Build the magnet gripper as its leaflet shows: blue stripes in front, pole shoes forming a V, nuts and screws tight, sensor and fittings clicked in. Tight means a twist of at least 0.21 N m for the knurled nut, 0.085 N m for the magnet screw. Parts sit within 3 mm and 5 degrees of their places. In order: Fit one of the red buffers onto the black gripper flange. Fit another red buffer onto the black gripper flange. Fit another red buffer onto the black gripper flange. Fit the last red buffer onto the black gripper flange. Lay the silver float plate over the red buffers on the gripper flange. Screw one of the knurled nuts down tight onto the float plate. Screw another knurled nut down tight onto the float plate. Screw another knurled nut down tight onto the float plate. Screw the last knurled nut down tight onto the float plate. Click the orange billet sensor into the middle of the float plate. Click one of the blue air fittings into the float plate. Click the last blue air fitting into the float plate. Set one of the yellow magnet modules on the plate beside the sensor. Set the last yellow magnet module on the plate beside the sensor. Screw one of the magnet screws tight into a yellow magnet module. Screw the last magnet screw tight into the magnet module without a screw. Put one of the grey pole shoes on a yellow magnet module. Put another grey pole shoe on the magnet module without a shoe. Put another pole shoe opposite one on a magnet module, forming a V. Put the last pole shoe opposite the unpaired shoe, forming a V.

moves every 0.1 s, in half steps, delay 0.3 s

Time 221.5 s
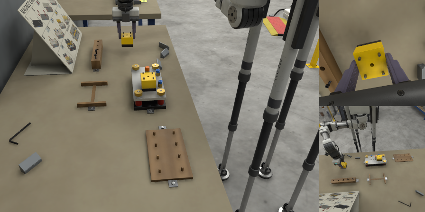C536 R465631561501600501600499508050e542580607

R538458392
R541466379500498500500
R545472372
R547480363
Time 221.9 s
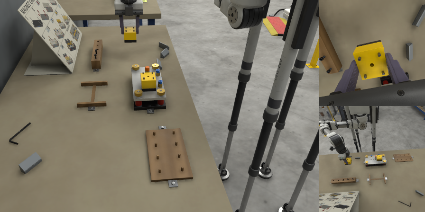C536 R471620545501600500600499508050e537574604

R548486364500498500500
R546492370
R540498383
R529502413
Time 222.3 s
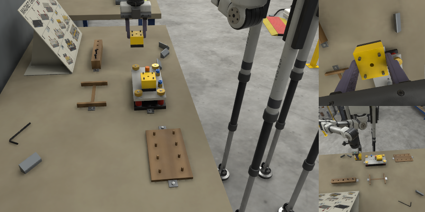C536 R479615520500600501600499509050e527568595

R520506444
R509504476
hold
hold
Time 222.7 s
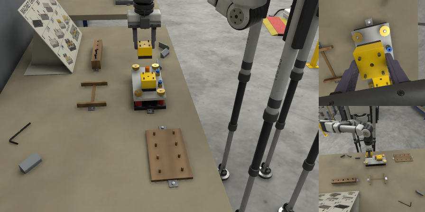C536 R486615498500600501599500510050e514563582

R500494500
hold
hold
hold
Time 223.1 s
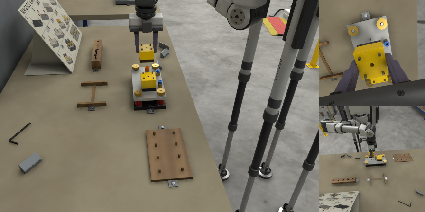C536 R488616494500600501599500510050e513563580

R500518500
R500542500
R500560500
R500560500
R502550501
R503534500
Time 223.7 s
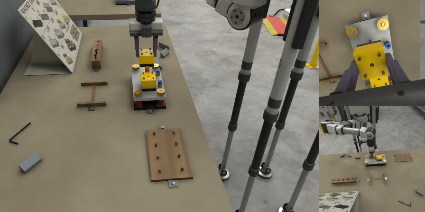C536 R488622494500600501599500510050e512565580

R503522500
R501516498
R500510500
hold
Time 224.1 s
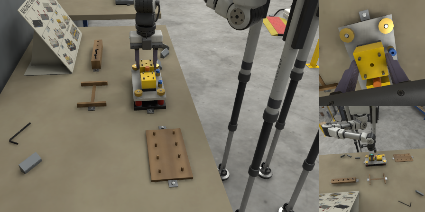C536 R488632494500600501599500510050e511570580

hold
R500504500500500500510
hold
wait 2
R500502500
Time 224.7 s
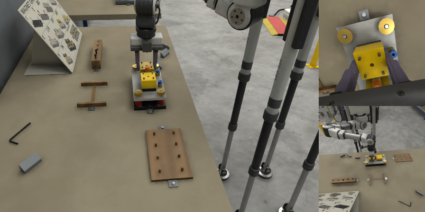C536 R488634494500600501599500510050e511571580

hold
hold
hold
R500478500
R499458502500500500460
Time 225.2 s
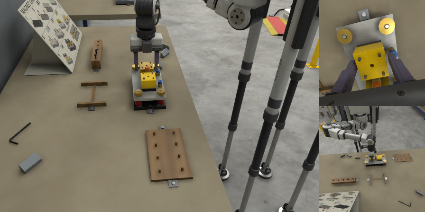C536 R488634493500600501599500510060e510571580

R492452507
R482460513500498500500
R456472532500490500500
R429480550500482500500
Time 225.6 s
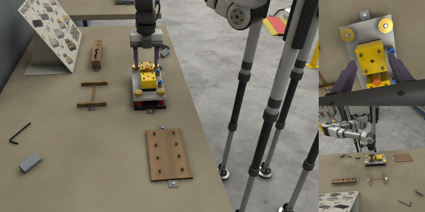C536 R488629494500600501599500510060e511569580

R405492570500474500500
R390496578500468500500
R384500583500466500500
R382500585500466500500
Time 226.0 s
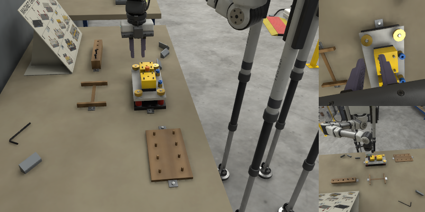C536 R478624501500600500598500519021e513568583

R382504585502466501500
R385508582500466503500
R398518572500470503500
R418524560502476501500
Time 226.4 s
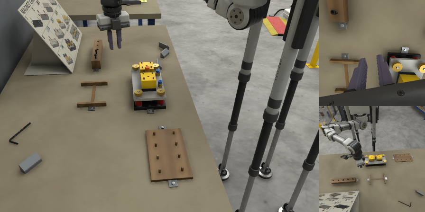C536 R455623518501600500591499541020e514573585

R446532538502484501500
R470532522
R487522507
hold
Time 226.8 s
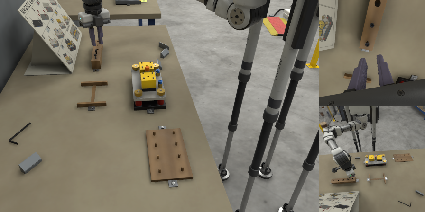C536 R437627532501600500582499557020e511577582

hold
hold
hold
R500518500
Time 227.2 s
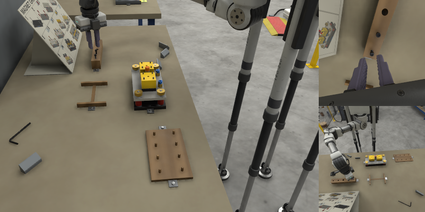C536 R434631534501600500581499559020e509579581

R501538498
R500548500
R500542500
R500526500
hold
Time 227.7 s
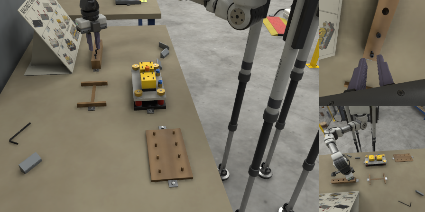C536 R434634534501600500581499559020e509581581

hold
hold
R500500500500500500480
hold
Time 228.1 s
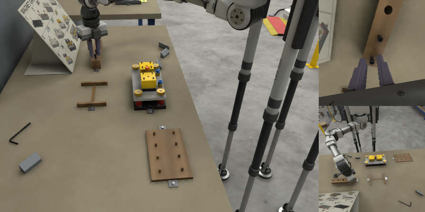C536 R434640534501600500581499559020e509584582

hold
hold
hold
hold
hold
